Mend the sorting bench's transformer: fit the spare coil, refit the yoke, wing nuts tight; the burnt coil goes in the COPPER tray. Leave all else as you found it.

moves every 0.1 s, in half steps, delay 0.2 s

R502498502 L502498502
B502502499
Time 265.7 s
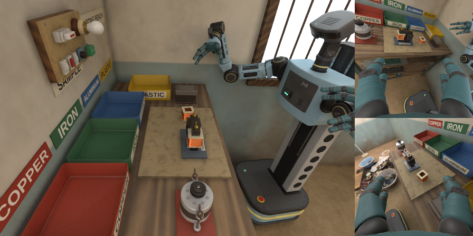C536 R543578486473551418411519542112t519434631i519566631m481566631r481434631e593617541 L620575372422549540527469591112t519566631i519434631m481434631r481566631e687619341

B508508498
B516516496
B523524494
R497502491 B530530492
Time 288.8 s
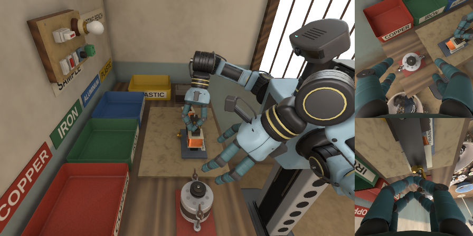C536 R520603381488588453597500475000t519495631i519505630m481505631r481495631e544579476 L528578323454585525547499588081t519549631i519452631m481452631r481548631e605576272

R503500566
R458502566t500506498i500492497m500491496r500509496
R428502540t500503499i500496498m500495498r500505498
R418502504t500502499m500495497
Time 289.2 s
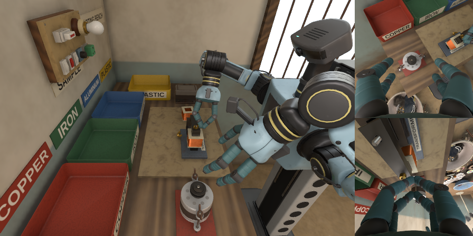C536 R527603386487586451597500475000t518496631i519506631m481505632r481494631e547580484 L529578322454585526547499588081t519549631i519452631m481452631r481548631e605576272

R444500463t500501499i500496498m500496498r500504498
R483500439i500495497m500495497r500505497e479486443
R533498438e488478457
R570498454i500496498
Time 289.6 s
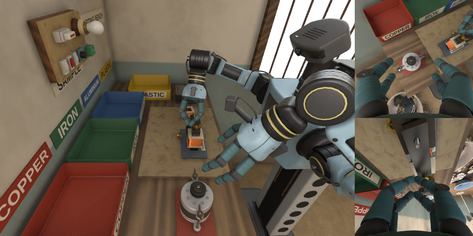C536 R516603387488587452597499475000t518495631i519508631m481506632r481494632e546582483 L528578323454585525547499588081t519549631i519452631m481452631r481548631e605576272

R587498486
R579502522t500504498
R535498556i500497499r500504498
R492500570t500505497i500495497m500493496r500507496
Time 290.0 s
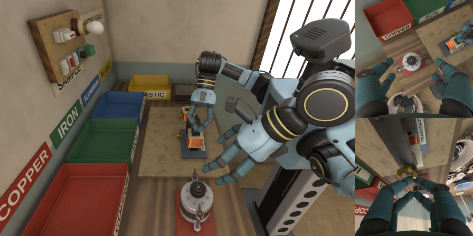C536 R525603380487587452597500475000t518494631i519507630m481506631r481494631e544579478 L528578322454585526547499588081t519549631i519452631m481452631r481548631e605576272

R447502557t501508496i500489494m500487493r500512493
R422502532t501509495i500486492m500485491r500515491
R424502490t501505497i500490495m500489494r500511494
R450500455t500499500i500498499m500497499r500503499e481490451
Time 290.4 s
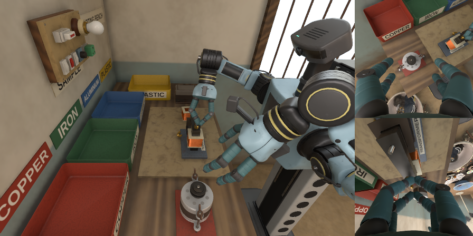C536 R524603389487586451597500475000t518496630i519507630m481505630r481494630e547581486 L529578323454585525547499588081t519549631i519452631m481452631r481548631e605575272

R501498436m500498499r500502499
R547496438
R580498466
R588500497t500502499i500501500
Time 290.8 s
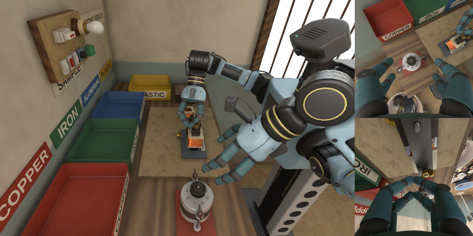C536 R516603384488587452597499475000t518493630i519506629m481506631r481493630e544581480 L528578323454585525547499588081t519549631i519452631m481452631r481548631e605576272

R564502535
R525498563
R474500569t500506497i500494497m500492495r500508496e519512549
R437502555t501509496i500488494m500486492r500514492
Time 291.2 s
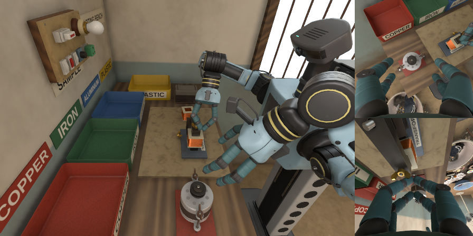C536 R528602382487587452597500474000t518492630i519507629m481506631r481493630e545579480 L528578322454585526547499588081t519549631i519452631m481452631r481548631e605576272

R421502518
R427500478t501501500i500496498m500496498r500504498
R467500446t500495503i500504502m500504502r500496502
R511498435t500495502i500504502r500496502
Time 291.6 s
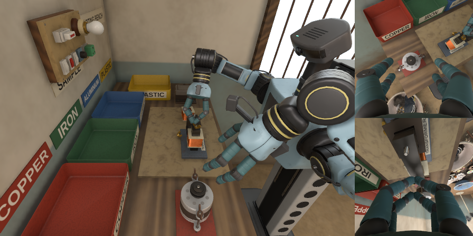C536 R519603390488587451597499474000t518495629i519507629m481505630r481494629e547581486 L528578323454585525547500588081t519549631i519452631m481452631r481548631e605576272

R559498447t500497501m500503501
R586498472i500504502m500501500r500499500e504482498
R584502510i500505503m500499500r500501500e513492527
R558500545t500501500i500503502m500498500r500502500e521500551
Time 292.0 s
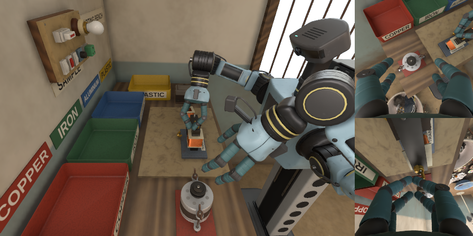C536 R519602381488587452597499474000t519490631i519504628m481509631r481491631e544580478 L528578323454585525547499588081t519549631i519452631m481452631r481548631e605576272

R507498564t500500499i500500499m500499499r500501499
R466500566t500507496i500493496m500493496r500508496
R438502545t501510495i500486493m500487493r500514493
R425502514500502500500i500487493m500486493r500514493
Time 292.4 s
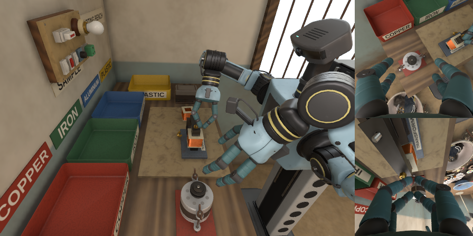C536 R527602386487587451597500475000t517492630i519509631m481508631r481492631e546579483 L528578322454585526547499588081t519549631i519452631m481452631r481548631e605576272

R441502481t501504499i500493497m500491496r500508496
R464498466t500498501i500501500m500499500r500500499
R485498473t500498501m500500499
Rm500500499
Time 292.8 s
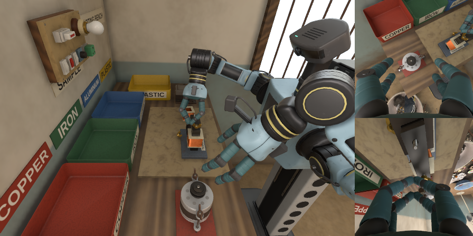C536 R516603388488587452597499474000t518494629i519506629m481506629r481494629e546582483 L528578323454585525547499588081t519549631i519452631m481452631r481548631e605576272

R500498498t500501499i500497498m500497498r500504498
Rt500506498i500491496m500490496r500509496
Rt500508496i500488494m500487494r500512494
Rt500505498i500492497m500492496r500508496
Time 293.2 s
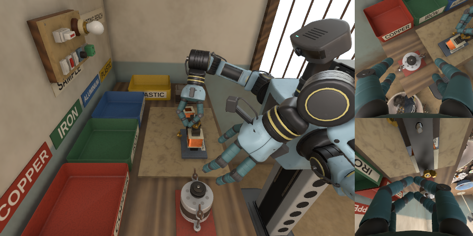C536 R515602385487587452597500474000t518493629i519507629m481507629r481493629e545581480 L528578322454585525547499588081t519549631i519452631m481452631r481548631e605576272

R502494500504500500500t500502499i500495498m500495497r500506497
R502484500510500497500t500495500i500503500m500503500r500498500
R506478500523512489500t500488502i500512502m500512502r500489502
R514478503533532478500t500487502i500514502m500514502r500486502
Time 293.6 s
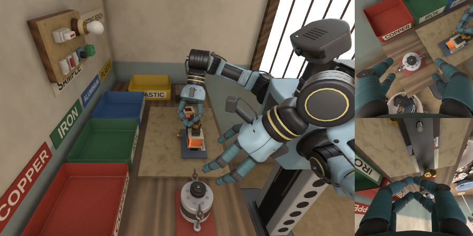C536 R515602385487587453597500474000t518493629i519506629m481506629r481494629e544581480 L528578322454585525547499588081t519549631i519452631m481452631r481548631e605576272

R526484505544556468500t500491502e502436426
R536492510550576465500i500506501m500506501r500494501e506436420
R539500512550584469500t500499500e510444424
R535504512545578476500t500501499m500500501e510458432
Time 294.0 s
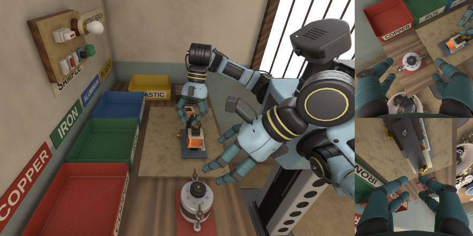C536 R517599386492596472589494455022t518481631i519518631m481519631r481481631e544574471 L528578322454585525547499588081t519549631i519452631m481452631r481548631e605576272

R527504511533560484500t500501500i500499500m500499500r500501500
R516502507520536491500
hold
R504500504t500501500m500499500r500501500
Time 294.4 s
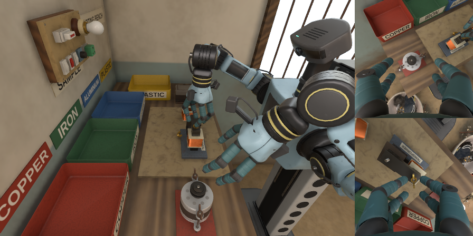C536 R522600388499600497563498422022t518481631i519519631m481519631r481481631e545566460 L528578322454585525547499588081t519549631i519452631m481452631r481548631e605576272

hold
hold
hold
hold
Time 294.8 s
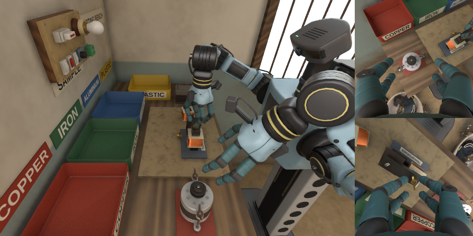C536 R523600388500600500560500420021t518482631i519518631m481518631r481482631e545565459 L528578322454585525547499588081t519549631i519452631m481452631r481548631e605576272

R502504502500494500500t500505500i500496500m500495500r500505500
R502510502500488500500
R502518502500482500500t500505500i500496500m500494500r500505500
R502522502500480502500t500506500i500496500m500494500r500505500
R502520502500484502500t500505500i500496500m500494500r500505500
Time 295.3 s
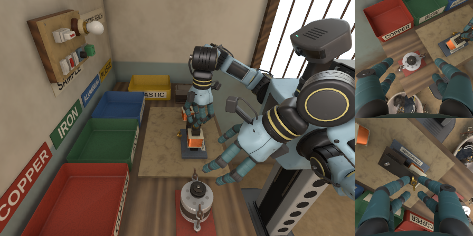C536 R523601388500600500563500422014t518486631i519515631m481515631r481485631e545566459 L528578322454585526547499588081t519549631i519452631m481452631r481548631e605576272

R502514502t500506500i500496500m500494500r500505500
Rt500506500i500496500m500494500r500505500
Ri500496500m500495500r500505500
Rt500500499i500498501m500499500r500500499
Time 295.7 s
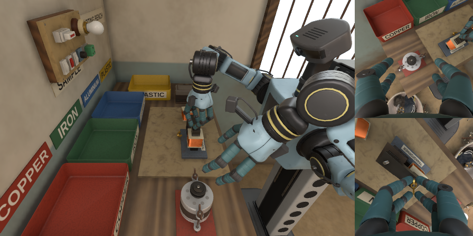C536 R523604388499600500569500427003t518492631i519511631m481508631r481490631e544568459 L528578322454585526547499588081t519549631i519452631m481452631r481548631e605576272

Rt500504498i500495498m500494497r500506497
Rt500507496i500491495m500489494r500511494
Rt500509496i500489494m500488494r500513494
hold
Rt500507497
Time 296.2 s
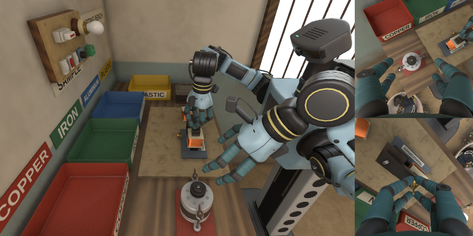C536 R523604388499600500569500428000t518494631i519510631m481506631r481491631e544568459 L528578322454585526547499588081t519549631i519452631m481452631r481548631e605576272

R502496502
R502494502500496500500
R502484502500490500500
R502472502500484500500
R494468502500478500500
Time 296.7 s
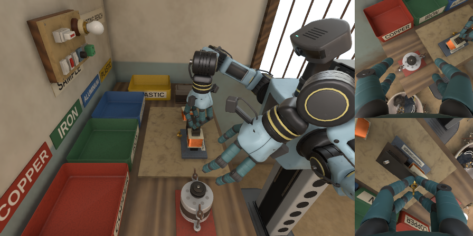C536 R523604388500600500570500428000t518495631i519509631m481506631r481491631e544568459 L528578322454585526547499588081t519549631i519452631m481452631r481548631e605576272

R480472501500476500500
R452488499500476500500
R420512498500480500500e494512464
R396540497500482500500e490524453
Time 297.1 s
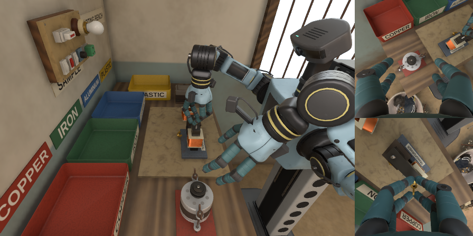C536 R521599388500600500578500437000t518495631i519510631m481506631r481491631e545567458 L528578322454585525547499588081t519549631i519452631m481452631r481548631e605576272

R386566496500486502500e489534449
R398590499500486502500e486546457
R422612500500486502500
R450622501500486502500
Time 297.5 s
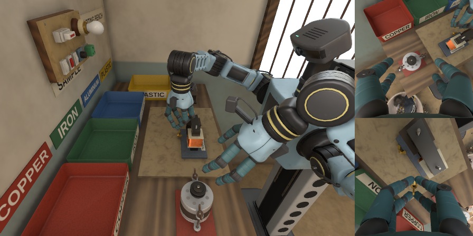C536 R504606387501600500584499445000t518495631i519510631m481506631r481491631e543570451 L528578322454585525547499588081t519549631i519452631m481452631r481548631e605576272

R474620503500488504500
R488602501
R498576502498496502500
R500550502
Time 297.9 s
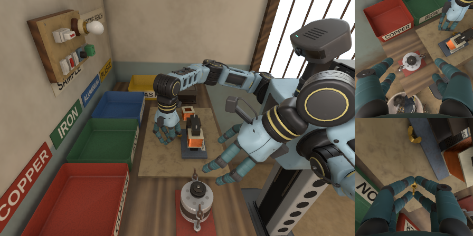C536 R496625387501600500587500451000t518495631i519510631m481506631r481491631e541579448 L528578322454585525547499588081t519549631i519452631m481452631r481548631e605576272

R502528502
R502514502
R502506502
hold
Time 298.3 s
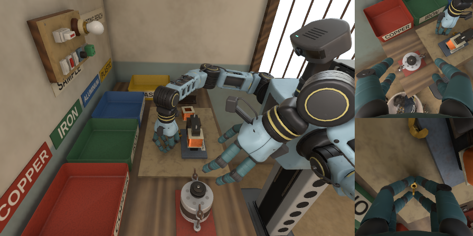C536 R495634387500600500588500452000t518495631i519510631m481506631r481491631e539585450 L528578322454585526547499588081t519549631i519452631m481452631r481548631e605576272

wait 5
R502500502500498500500t500503499i500494498m500494498r500506498
Rt500501500i500500501m500501500r500500501
Rt500498500i500502500m500502500r500498500
R502500502500498500500t500496500i500504500m500504500r500496500
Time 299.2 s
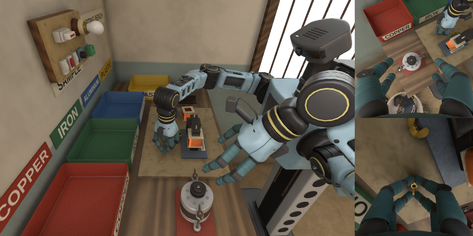C536 R495634387500600500588500453000t518494631i519510631m481506631r481491631e539585450 L528578322454585526547499588081t519549631i519452631m481452631r481548631e605576272

R502494502t500488499i500510499m500512499r500489499
R502484502500500500500t500476500i500523500m500523500r500478500
R504460502500498500500t500474500i500524500m500526500r500476500e506476494
R508436504500494502500i500516500r500483500
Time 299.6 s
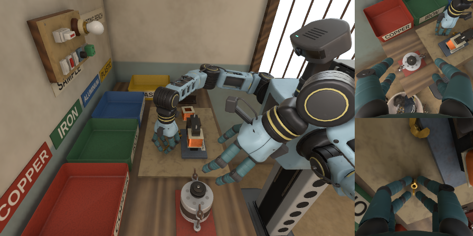C536 R495634387500600500589500454014t518486631i519516631m481514631r481484631e539585450 L528578322454585526547499588081t519549631i519452631m481452631r481548631e605576272

R514406507500484502500
R520384509500476500500i500503500
R529376512500468500500
R541380516500462500500
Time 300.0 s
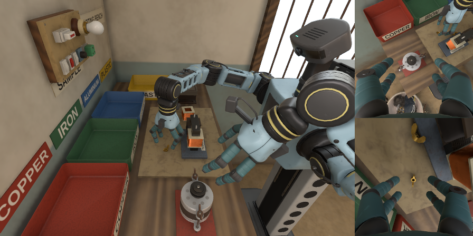C536 R496623387500600500591500458055t518464631i519535631m481536631r481465631e540580450 L528578322454585526547499588081t519549631i519452631m481452631r481548631e605576272

R565402525500460500500e514454535
R586428535502458500500e517454559
R604458543502460500500e518458579
R610478544502464498500e518472581
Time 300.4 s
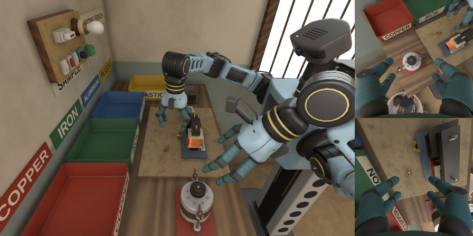C536 R503604390499600499597501478057t518464631i519536631m481537631r481464631e543572451 L528578322454585526547499588081t519549631i519452631m481452631r481548631e605576272

R592492539500472498500
R567498528500480496500
R537500516
R520502509
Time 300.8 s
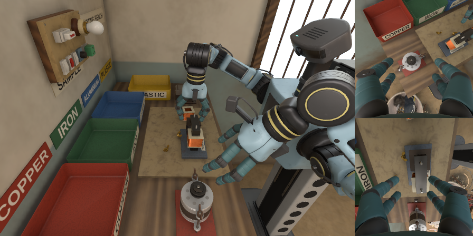C536 R519600396498600500600502497057t518464631i519536631m481537631r481464631e545567464 L528578322454585526547499588081t519549631i519452631m481452631r481548631e605576272

R510502505500498498500
hold
hold
hold
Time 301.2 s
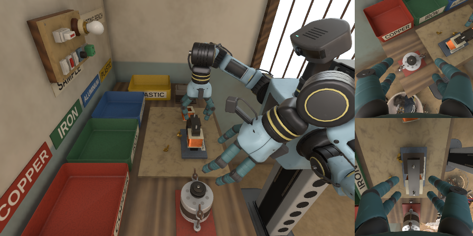C536 R523600397500600500600500500057t518464631i519536631m481537631r481464631e546567467 L528578322454585526547499588081t519549631i519452631m481452631r481548631e605576272

hold
R502508502t500505500i500495500m500495500r500505500
R502516502
R502532504500498500500t500505500i500495500m500495500r500505500
R502542504t500505500i500495500m500495500r500505500
R502546504t500505500i500495500m500495500r500505500
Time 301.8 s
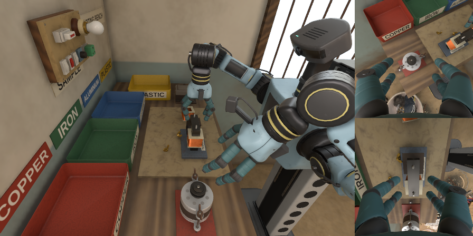C536 R523602397500600500600500501051t518467631i519534631m481534631r481467631e546567468 L528578322454585526547499588081t519549631i519452631m481452631r481548631e605576272

R502542502t500505500i500495500m500495500r500505500
R502532502t500505500i500495500m500495500r500505500
R502524502t500505500i500495500m500494500r500506500e500504504
Rt500505500i500494500m500494500r500506500e500500502
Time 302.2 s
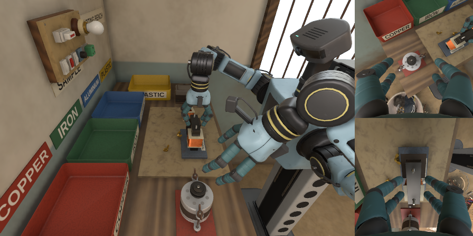C536 R523609398500600500600500501040t518473631i519529631m481529631r481472631e544571469 L528578322454585526547499588081t519549631i519452631m481452631r481548631e605576272

Rt500504500i500494500m500494500r500506500
Rt500504500i500494500m500494500r500506500
Rt501500500i500499500m500499500r500501500
Rt500511496i500482493m500482493r500518493
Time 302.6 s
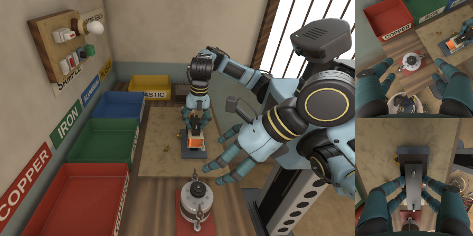C536 R523612398500600500600500502029t518478631i519523631m481522631r481478631e544571470 L528578322454585526547499588081t519549631i519452631m481452631r481548631e605576272

Rt500522491i500467483m500467483r500533483
R502496502t500529485i500457472m500457472r500543472 L502494502
R502486502i500459474m500458473r500542473e500486498 L502484502e498486500
R502470502i500459474e500470498 L502470502e498472500
R504450502e500452498 L504452502e498454500
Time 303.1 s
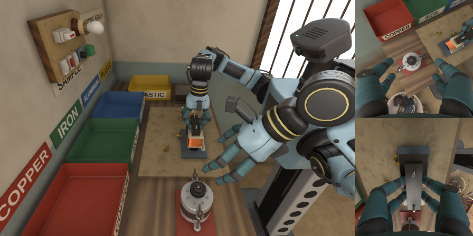C536 R522612398500600500600500502023t519481630i519520631m481520631r481480631e544571470 L528578322454585526547499588081t519549631i519452631m481452631r481548631e605575272

R504434502t500527487e500442496 L504438502e498442502
R504426502e500438496 L504432502e498436502
R502428502e500438496 L504432502e498436502
R502432502e500438496 L502436502e498436502
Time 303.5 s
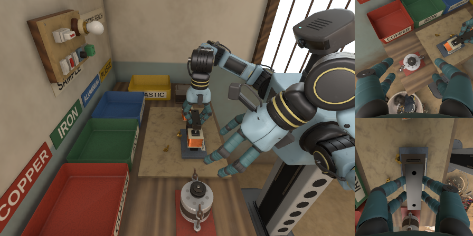C536 R523604398500600500600500501023t519481630i519520631m481520631r481481631e544565470 L528570322454585526547499588081t519549631i519452631m481452631r481548631e604569272

R502434502e500440496 L502438502e498438502
R504438502e500442498 L502442502e498442502
R504440502e500444498 L504442504e498444500
R504442502e500444498 L504444504e498444500
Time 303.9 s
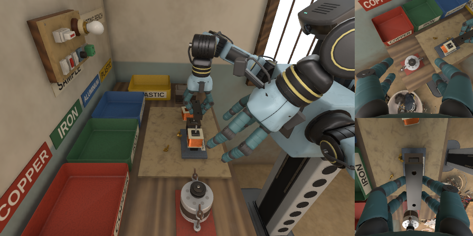C536 R522593398500600500600500502023t519481630i519520631m481520631r481481631e545555469 L528560322454585526547499588081t519549631i519452631m481452631r481548631e604559273

R502442502e500446498 L504444504e500444500
R502446502e498448498 L502448502e500446500
R502456502e498450500 L502458502e502452498
R502472502 L502474502
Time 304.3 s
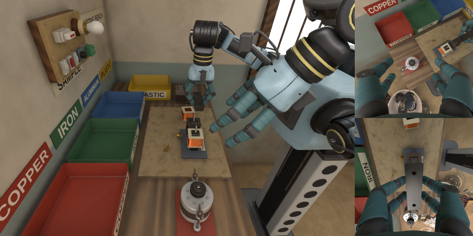C536 R523584398500600500600500502023t519481630i519520631m481520631r481481631e545546469 L528551322454585525547499588081t519549631i519452631m481452631r481548631e604550273

L504488502
hold
hold
R503494518502502504500
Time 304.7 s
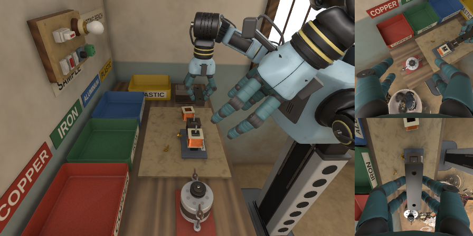C536 R522580398500600500600500502023t519481630i519520631m481520631r481481631e544540470 L528547322454585525547499588081t519549631i519452631m481452631r481548631e605544272

R504494536502504506500
R504494572503508510500
R503494604505510514500
R501496634507514518500e544504608
R502496650509516522500e560506619
